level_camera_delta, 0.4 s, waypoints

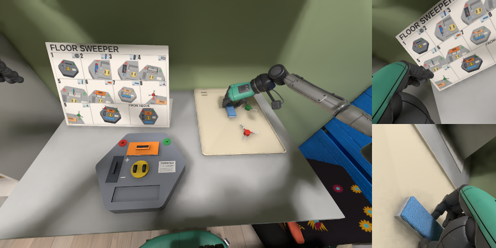R 214 425 488, -3 94 35, -100 -2 -4, 19, tips 15 23 124, 15 71 125, 6 44 73, -10 40 65, -21 40 59. L -353 164 210, 0 100 0, 13 0 -99, 96, tips 15 12 123, 21 -106 124, 4 -106 125, -13 -107 122, -28 -104 102. Base. Head -7 37. Camera 449, 2 75 66, 100 -2 0

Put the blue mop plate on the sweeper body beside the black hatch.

R494452493500497500485t501512498i501489498m500500496r500500496l500500496 B500500500
